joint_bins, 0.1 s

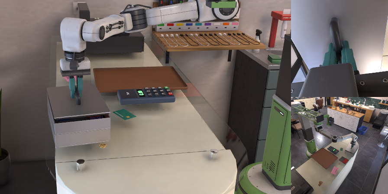R joints 4 81 -81 68 78 -95 146, 939 259 1129, 0 0 -100, -99 -12 0, 13. Torso joints 586. Base. Camera 964 1565 1660, -19 -90 -38, -98 19 3

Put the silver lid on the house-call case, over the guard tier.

128 127 128 128 127 129 128 18 128 128 128 128
